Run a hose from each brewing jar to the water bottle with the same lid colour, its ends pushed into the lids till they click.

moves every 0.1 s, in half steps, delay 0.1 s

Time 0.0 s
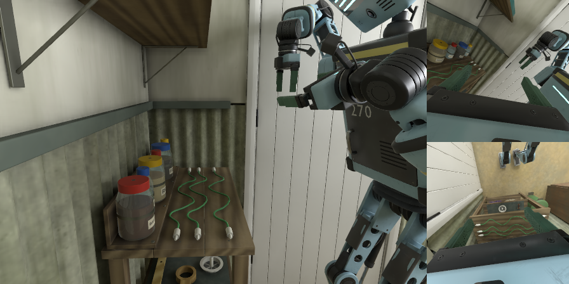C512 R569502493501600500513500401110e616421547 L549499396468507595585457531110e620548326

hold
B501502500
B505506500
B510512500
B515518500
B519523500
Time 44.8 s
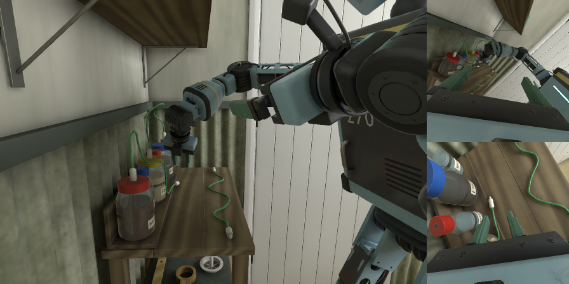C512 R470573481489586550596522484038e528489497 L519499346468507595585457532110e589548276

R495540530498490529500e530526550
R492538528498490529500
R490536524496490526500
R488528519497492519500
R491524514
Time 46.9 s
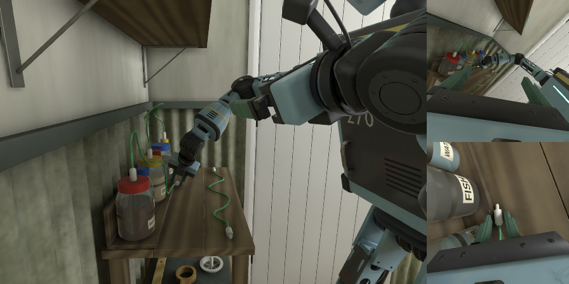C512 R463595494467583545591541491027e533502503 L519499346468507595585457532110e589548276

R500500500500500500473
hold
hold
hold
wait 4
R503482499498502503500
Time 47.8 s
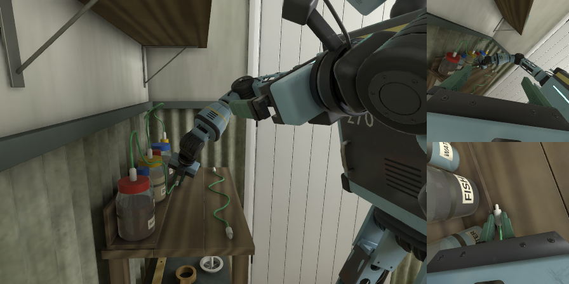C512 R463595494467583545591541491015e533502503 L518499346468507595585457532110e589548276

R507460500491508506500
R511434502475524517500e536462548
R513416501460538529500e554460567
R514404500450546537500e571466575
R515404498448548538500e577478570
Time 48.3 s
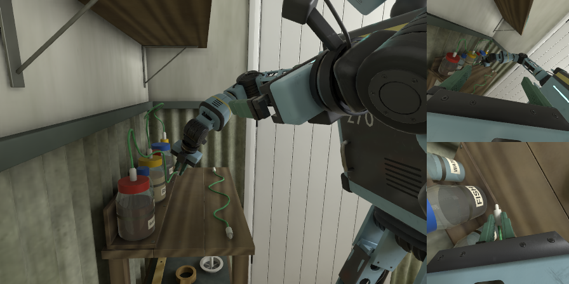C512 R465579494461586534578550463015e544494517 L518499346468507595585457531110e589548276

R506396494448548541500e573482557
R501402491449548539500
R488408485448548538500
R471408479447548540500
R450428474448548538500
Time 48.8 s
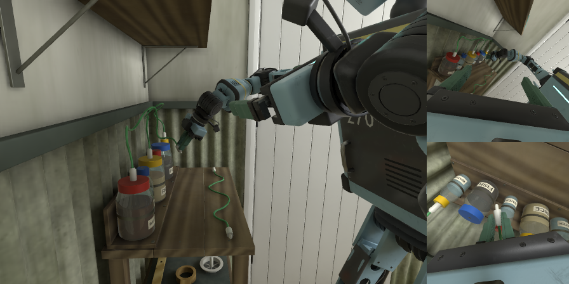C512 R464550491437576515524537410015e559491528 L519499346468507595585457531110e589548276

R434452473452544536500
R432474476459538531500
R445494482469530523500e466506476
R460502489479518515500
R474502493490508508500
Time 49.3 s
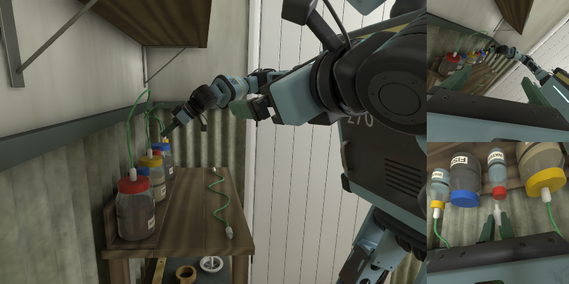C512 R448543486423563513488506401015e552492523 L518499346468507595585458532110e590547276

R489504498496504502500
R496500500499502502500
hold
hold
hold
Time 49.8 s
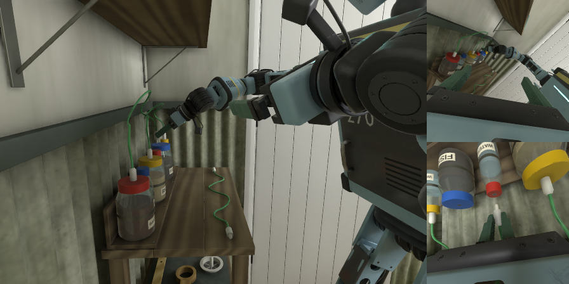C512 R447544485423562514486504401015e551493522 L518499346468507595585457532110e590548276

hold
R499508502
R496516502
R494524501502498501500
R494526501
R496522502
R499518502
